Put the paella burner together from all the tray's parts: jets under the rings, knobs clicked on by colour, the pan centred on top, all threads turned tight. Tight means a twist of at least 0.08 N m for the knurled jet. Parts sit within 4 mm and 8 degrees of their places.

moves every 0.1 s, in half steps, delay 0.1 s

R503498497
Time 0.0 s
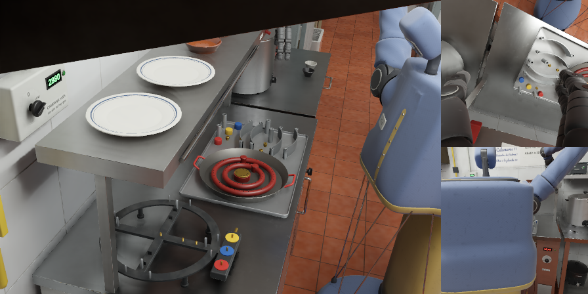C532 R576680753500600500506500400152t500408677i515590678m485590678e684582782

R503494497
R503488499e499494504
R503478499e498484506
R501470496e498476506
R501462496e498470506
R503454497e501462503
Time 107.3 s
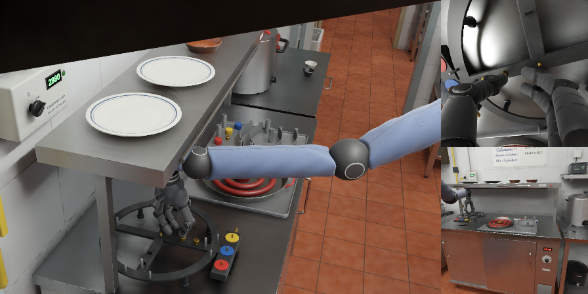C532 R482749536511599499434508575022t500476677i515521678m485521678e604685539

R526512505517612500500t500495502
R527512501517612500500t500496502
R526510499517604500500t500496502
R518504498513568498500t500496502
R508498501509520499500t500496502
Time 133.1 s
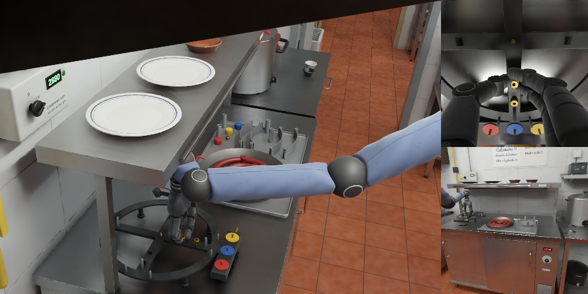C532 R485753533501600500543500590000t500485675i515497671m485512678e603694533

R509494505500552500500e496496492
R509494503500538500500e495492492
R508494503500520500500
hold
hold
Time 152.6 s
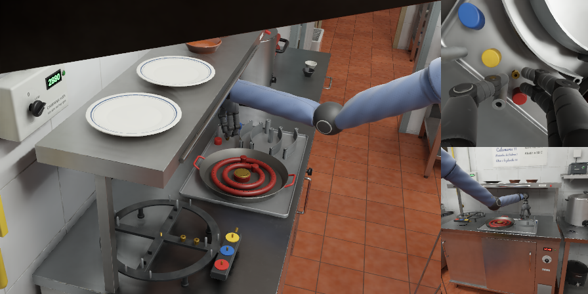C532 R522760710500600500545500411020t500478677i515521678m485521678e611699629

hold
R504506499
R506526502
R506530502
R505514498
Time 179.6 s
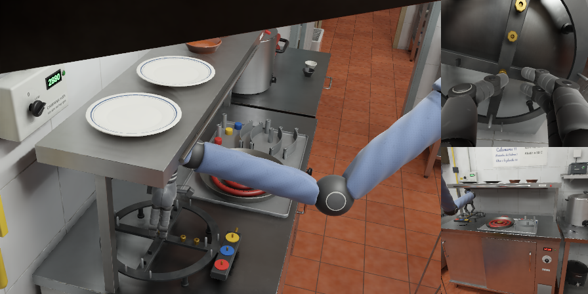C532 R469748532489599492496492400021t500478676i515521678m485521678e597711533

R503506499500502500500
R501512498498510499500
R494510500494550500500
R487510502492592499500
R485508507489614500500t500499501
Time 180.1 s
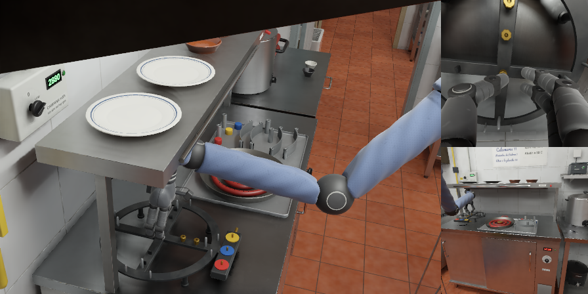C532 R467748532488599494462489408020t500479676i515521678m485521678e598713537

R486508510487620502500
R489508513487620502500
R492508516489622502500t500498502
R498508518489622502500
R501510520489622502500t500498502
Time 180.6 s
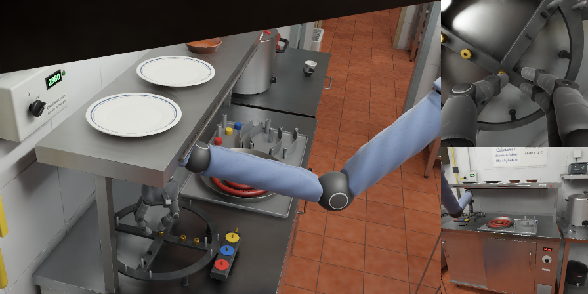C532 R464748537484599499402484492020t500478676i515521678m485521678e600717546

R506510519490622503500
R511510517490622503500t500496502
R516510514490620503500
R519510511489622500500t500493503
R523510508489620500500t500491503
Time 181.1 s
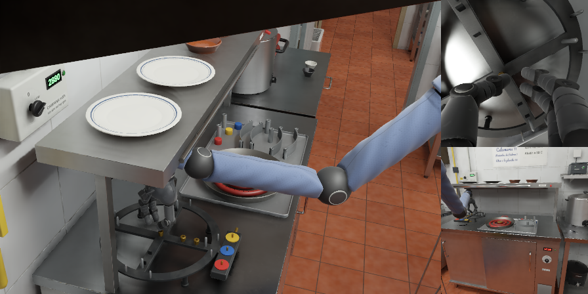C532 R466748542487599504449489585016t500483675i515521678m485521678e600717554

R526508503492622499500t500489504
R527510497492622499500t500488504
R524510494492620499500t500487504
R524510487490622498500t500486504e482486508
R521510484490622498500t500485504e482482504
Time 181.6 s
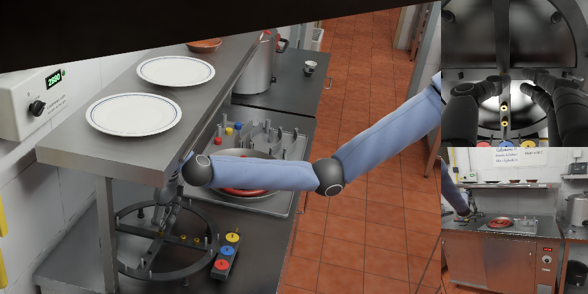C532 R471749542492600505542499591016t500482675i515521678m485521678e597714560

R518508481490622498500t500485505e476476502
R511506481491612497500e473474499
R507500486495574496500t500488504
R505494493499520497500
R500492506505456498500
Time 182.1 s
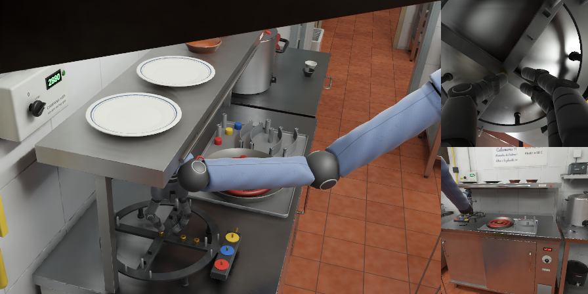C532 R474749539496600501596504527028t500471679i515521678m485521678e593710563

R495494513511408500500t500499500
R492492516512386502500t500508497
R489494513510382502500t500510497
R486492510510380502500
R482494504510382502500t500504499
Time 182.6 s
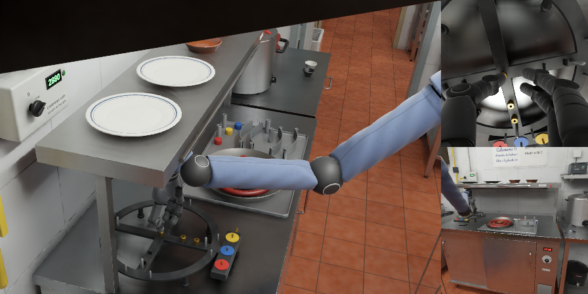C532 R471748542493600506531497595023t500476677i515521678m485521678e597715560

R481496499511382504500
R482496496511380504500
R484496490510382502500
R483492487510382502500
R487494483509382503500
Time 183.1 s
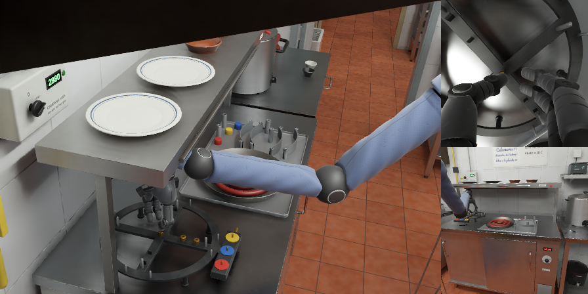C532 R465747541486599504430487570021t500477677i515521678m485521678e600718553

R492494480509382503500
R497496478510380502500
R500496477510380502500
R504498476510382502500
R510496478512382502500
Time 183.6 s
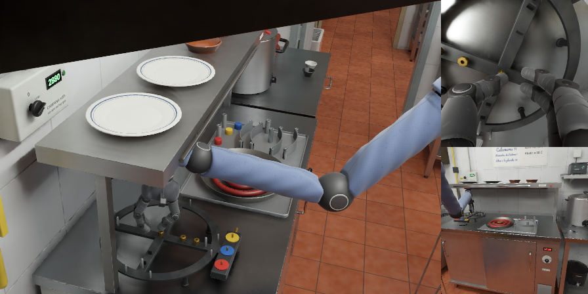C532 R464747536483599497404483479021t500477677i515521678m485521678e601718546

R516496480512382502500
R519498483511380500500
R519498488511382500500
R520498492511390500500
R515498495507428498500
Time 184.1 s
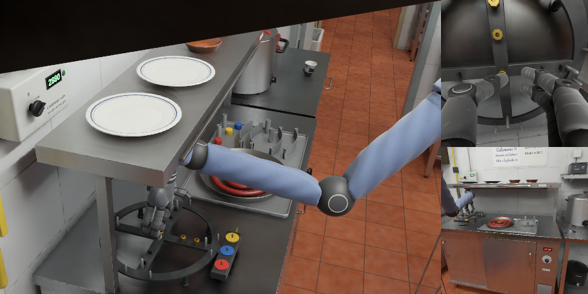C532 R468748532488599492483490402021t500477677i515521678m485521678e598714534

R508496496503472499500
hold
hold
R503506499
R503514499500508500500
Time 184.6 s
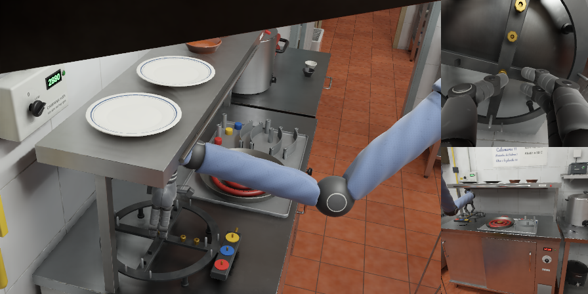C532 R469748531489599492495492400021t500478676i515521678m485521678e597713533

R496510501496546499500
R489508502492586499500
R485508505489606500500
R486508508489612502500t500498501
R489508513489612502500
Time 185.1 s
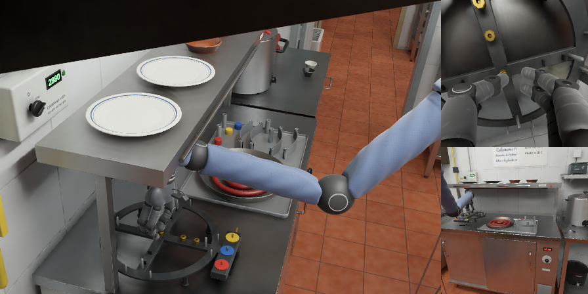C532 R465748533486599495432487428020t500478676i515521678m485521678e600716541

R493508514489612502500t500498502
R496508516489612502500
R498510516489612502500
R503510516489612502500
R507510515490612503500
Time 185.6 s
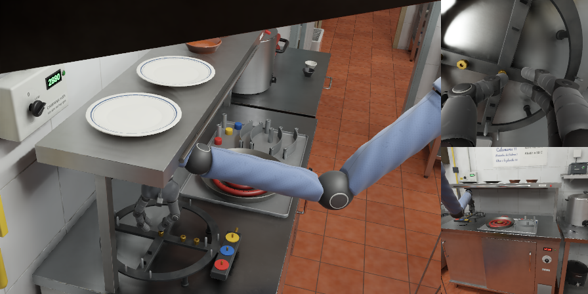C532 R464748539484599500403484521020t500478676i515521678m485521678e601718549

R512510513491614501500
R515510512491612501500
R518510509491612501500
R521510508491612501500t500493503
R525508503491612501500t500491503
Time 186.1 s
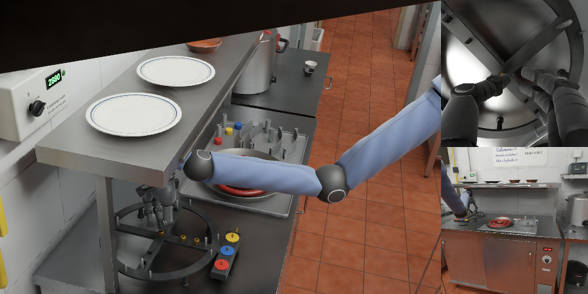C532 R466749542487599505458490590015t500483675i515521678m485521678e600717555

R528508500492612499500t500489504e493492514
R525508494492610497500t500487504e488488510
R526508488491610497500t500486504e482482508
R523510485490612498500t500485505e478478507
R519508483492604499500t500485505
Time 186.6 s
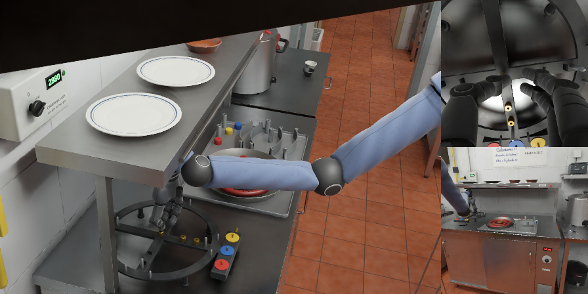C532 R472749542493600504562501578017t500482675i515521678m485521678e596713561

R512498485494566498500t500485505
R504490489498526495500t500484505
R488490481496506492500
R478494473495500490500t500501499
R486502476t500509497
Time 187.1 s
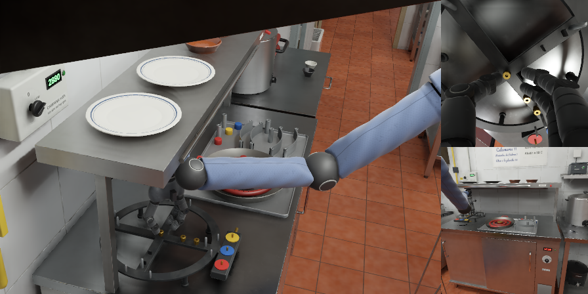C532 R471748537499600500582500557032t500467680i515521678m485521678e591708558

R500512489499500497500t500510497
R504516499t500507498
R504514501
R503510499
hold
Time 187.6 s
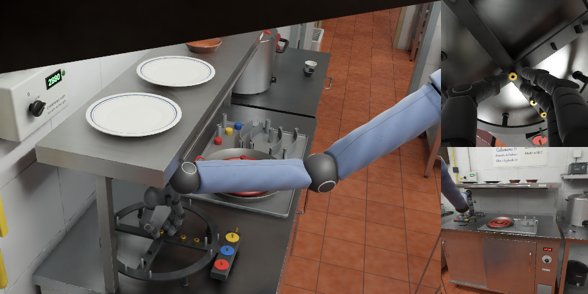C532 R470752536501600500582500557022t500477677i515521678m485521678e590708555

hold
hold
Rt500505500i500496500m500497500
Rm500496500
Rt500505500i500496500
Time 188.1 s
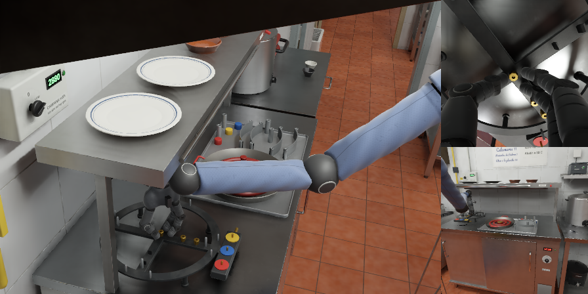C532 R470753536500600500582500557018t500479677i515519678m485520678e591708555

Rt500500499i500495500m500496500
Rt500500499m500496500
Ri500495500m500496500
Ri500495500m500496500
Rt500499500i500495500m500496500
Ri500501500m500496500
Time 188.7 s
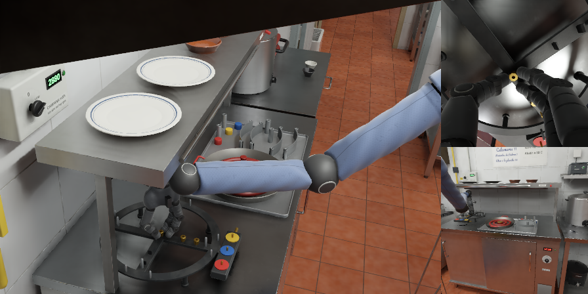C532 R470753536500600500582500557010t500479676i515512679m485512678e591708555

Ri500501499m500496500
Rm500496500
Rt500504499i500495499m500498499
Rt500515494i500487495m500491495
Rt500524489i500479492m500484492
R503496499500504500500i500481491m500486493
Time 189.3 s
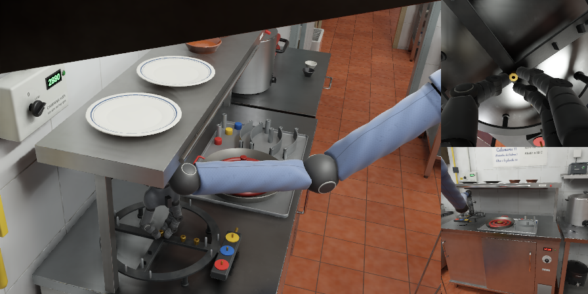C532 R470753536500600500582500557003t500482675i515512678m485504675e591708555

R503494499500522500500t500521490i500480491
R503494499502544501500t500522489i500477489m500494497
R503494499502556501500
R503494499500558500500t500523489i500476489m500494497
R503494499500554500500m500494497
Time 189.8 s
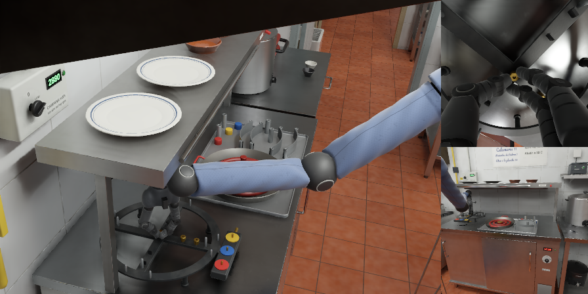C532 R470753536500600500596500529000t500484675i515511678m485496671e588705555

R503494499500548500500
R503494499500530500500
hold
hold
Rt500518492i500481492m500496498
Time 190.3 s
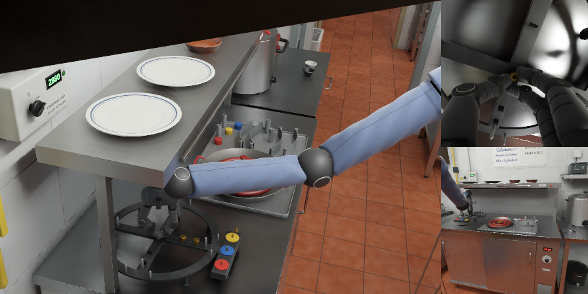C532 R469753535500600500600500502000t500484675i515512678m485496672e586703555

Rt500506498i500493498m500499500
Rt500499500i500501500m500501500
Rt500498500i500502500m500502500
Rt500497500i500503500m500503500
R504496501t500497499i500504499m500505500
Rt500494500i500508499m500517504
Rt500492501i500507500m500519505
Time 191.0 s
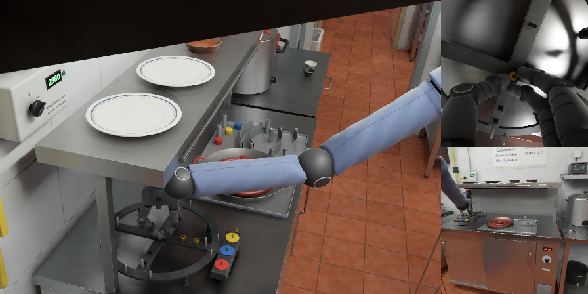C532 R469753535500600499600500501006t500479675i515516678m485500672e586703555

Rt500495501i500504500m500517505
Rt500500501m500510503
Rt500504500m500506502
hold
Rt500502500
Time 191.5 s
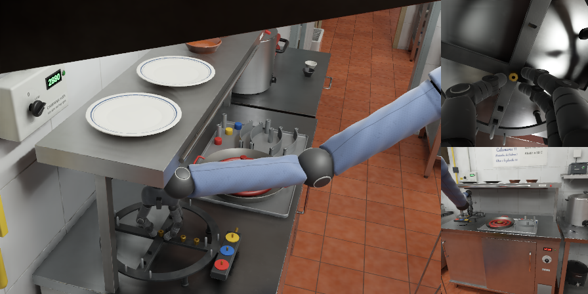C532 R469753536500600499600500501022t500475676i515521678m485519677e586703555

hold
hold
R502484511507486511500
R503474527514470520500
R515472542520460527500
R525472549524454528500
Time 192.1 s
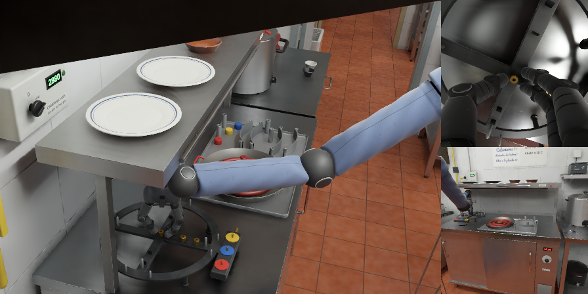C532 R469751538493600504599506512021t500477676i515521678m485520678e589706560

R533474555528450527500
R537472561531448526500
R538472565530448524500
R537470569528450521500
R535474573527450519500
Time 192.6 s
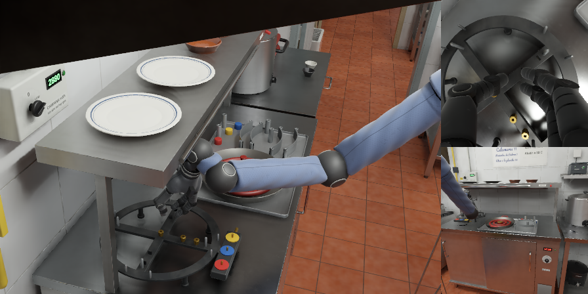C532 R477743555462591519577520561021t500477676i515521678m485521678e612723583

R533478578526450516500
R527488578524454515500
R522500578524458517500e608574403
R518514579524460517500e603566382
R517520576522462516500e583548371
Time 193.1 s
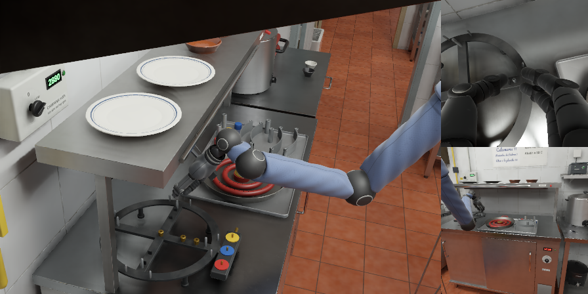C532 R482740574444581517545513588021t500477676i515521678m485521678e633738575

R517524570520466514500e559530375
R515524563520470514500e536514390
R511518540513482511500e519506430
Re508502473
hold
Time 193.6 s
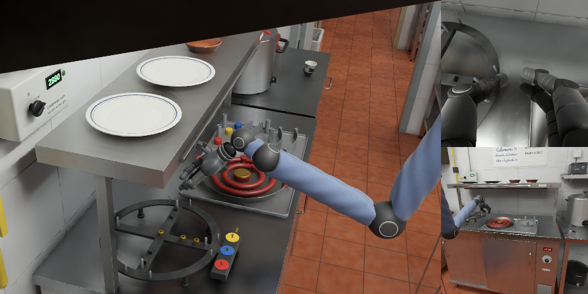C532 R485745591431571512517501598021t500477676i515521678m485521678e648745547

R503498499502500501500
hold
hold
B500506497
B500518491
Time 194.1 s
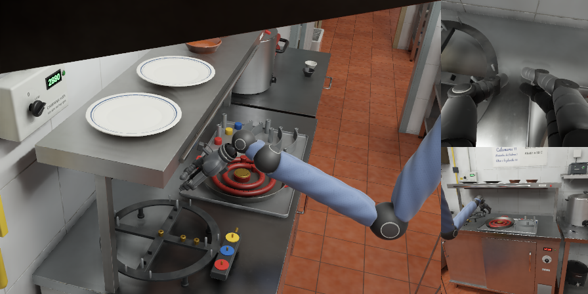C532 R485745591430571512517500599021t500477676i515521678m485521678e649745547

B501532483
B502544477
B502554472
B502560469
B502561468
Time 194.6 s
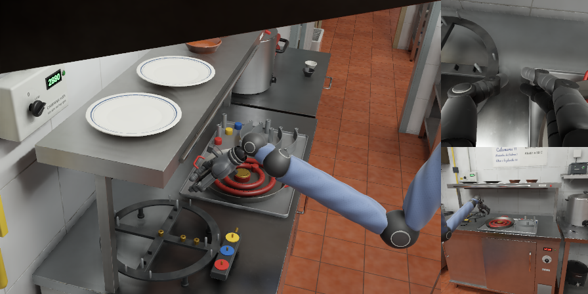C532 R497745588432571518525500597021t500477676i515521678m485521678e657745530

B502558469
B501551473
B500539480
B500527486
hold
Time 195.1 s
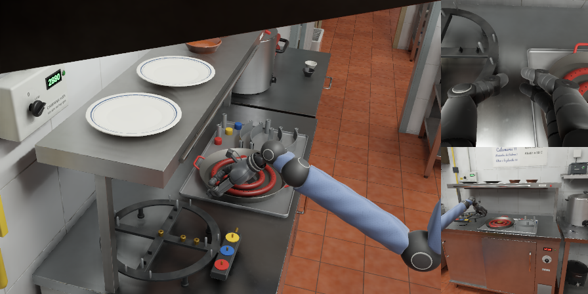C532 R511745584434571524534500594021t500477676i515521678m485521678e664745512

hold
R501498503
hold
hold
hold
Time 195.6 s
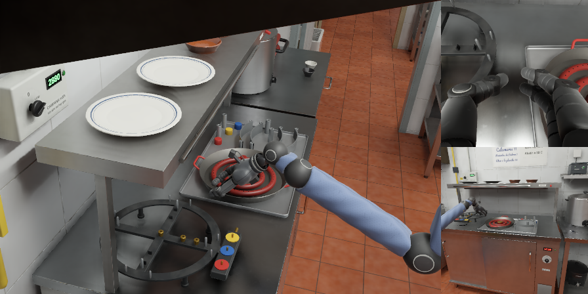C532 R511746585434571524535500594021t500477676i515521678m485521678e664745512

hold
hold
hold
R511500521503490491500t500492500i500509500m500509500
R524500545508480479500t500488500i500512500m500512500
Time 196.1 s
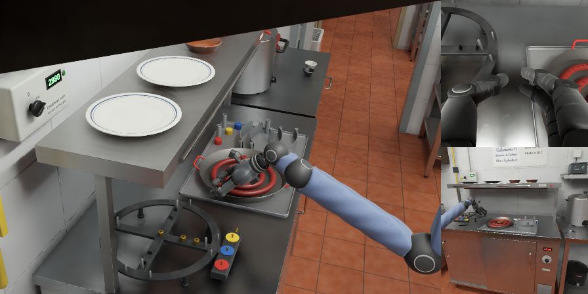C532 R512745584434571524534500594021t500477676i515521678m485521678e664745513

R532502563510472472500m500511500
R536504571510466467500
R536506575508462467500
R538506578506460466500
R539506580505458468500
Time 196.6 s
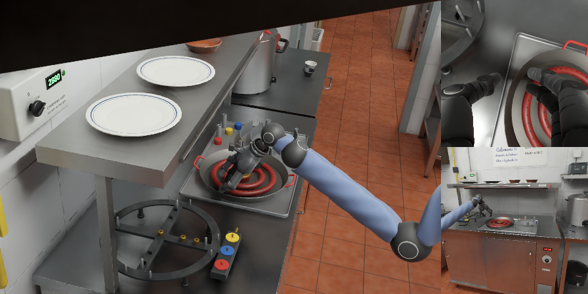C532 R520748602449585514503486599045t500466676i515532678m485533678e652739523

R539506580503458467500
R537506580501456468500
R537506580500456472500
R538506578497456473500
R535506573496458475500
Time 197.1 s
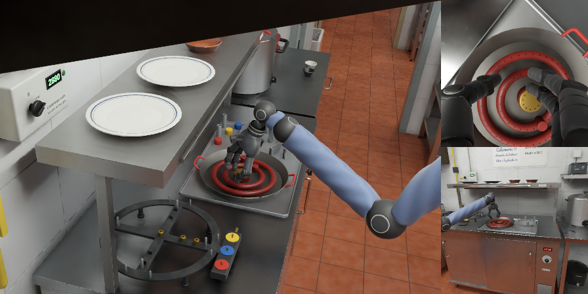C532 R530752624472596500460488591045t500465676i515533678m485533678e637729539

R532506565495464479500
R526506552495470483500
R517502530497482490500
hold
R503496497
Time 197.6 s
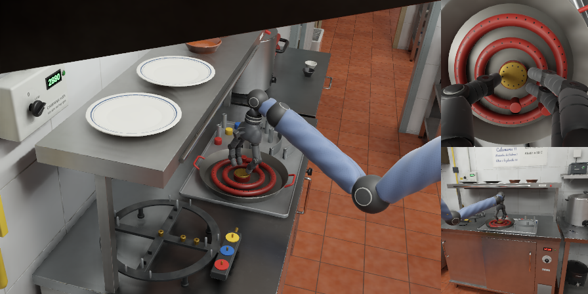C532 R536754637487599491437499578045t500465676i515533678m485533678e631722550

hold
R503496499t500487500i500512500m500514500
Rt500474501i500521502m500521502
Rt500484502i500521501m500521501
Rt500491502i500519500m500519500
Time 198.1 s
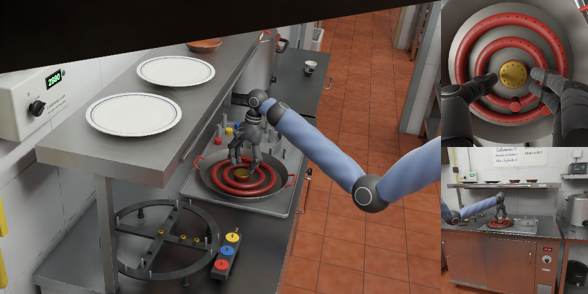C532 R536754637487599491437499578075t500449677i515546679m485547680e631722551

Rt500496502i500515500m500515500
R503496497500498500500t500494502i500511500m500512500
Rt500493502i500508501m500509501
Rt500493501i500507501m500507501
Rt500492501i500507501m500507501
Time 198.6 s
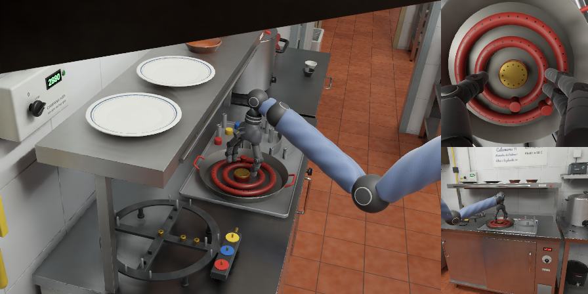C532 R536754637487599491437499577103t500440680i515565680m485566680e631722551

Rt500492500i500507500m500507500
R501494498t500492500i500507500m500508500
Rt500492500i500507500m500508499
Rt500493500i500507500m500508499
R503498497t500490498i500509499m500510498
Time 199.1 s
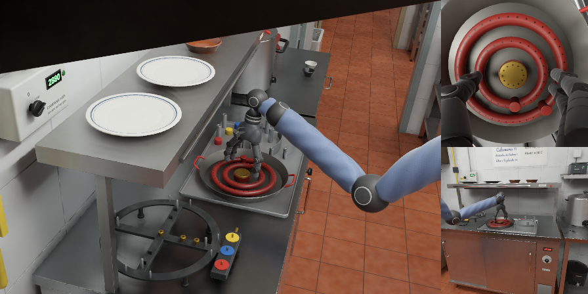C532 R536754637487599491437499577129t500427681i515577680m485579680e631722551

R508510495t500489498i500509499m500509499
R512520491t500489497i500509498m500507498
R510528491t500490497i500506498
R505528493t500492498
R504528495m500501500
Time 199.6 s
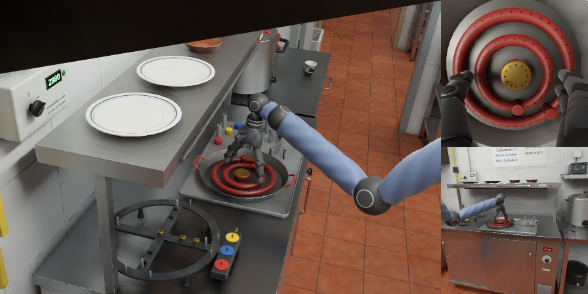C532 R537759636487599491437499577152t500412678i515589678m485590678e634724550

R503526497i500501500
R503520499
R503512497t500499499
R503508497t500499498m500498501
Ri500499501
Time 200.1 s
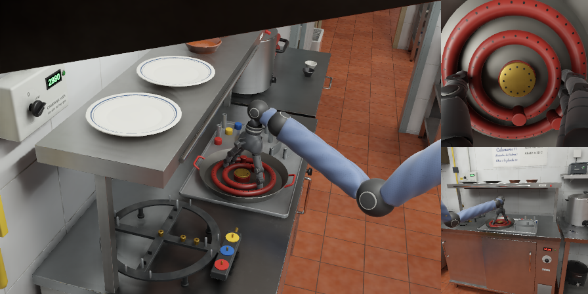C532 R538764636487599491437498577152t500408677i515591678m485592677e636725550

Ri500498501m500495502
Ri500497502m500494503
Rt500491496i500496502m500493503
R503504497498500499500t500484491m500492503
Rt500481488
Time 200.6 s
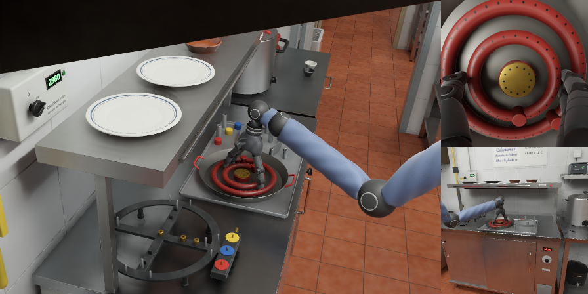C532 R537765636486599493437497577152t500405674i515590679m485590678e637726550

Rt500482487i500498499
Ri500502497m500496501
Rt500486491i500506496m500499501
Rt500493496i500510495m500503499
Rt500500501i500515494m500507497
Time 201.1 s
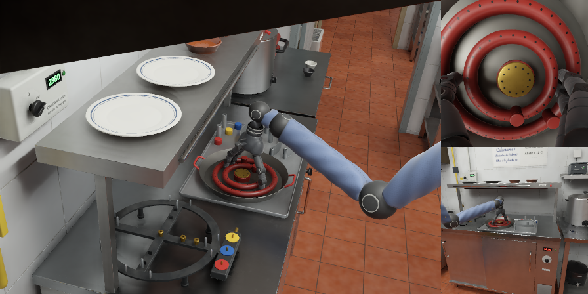C532 R537765636485599495437494577152t500400669i515586678m485587680e638726549

Rt500507505i500512496m500509496
Rt500513508i500507498m500510495
Rt500491497i500500501m500500501
Rt500488495i500498502m500497502
Rt500485492i500496503m500494503
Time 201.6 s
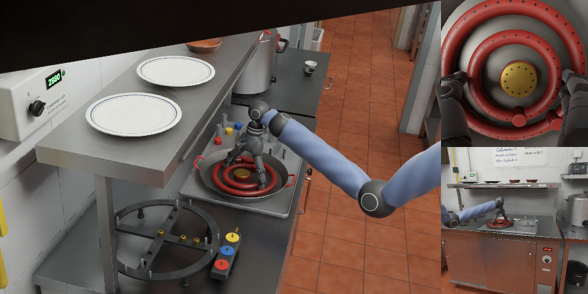C532 R538765636487599492436497577152t500405674i515591677m485592677e636725550

R501504498t500485490i500497502m500494502
R500502500t500484489i500500501
R497502501t500484488i500503499m500498500
R497502503
R496502505t500494499i500507496m500506498
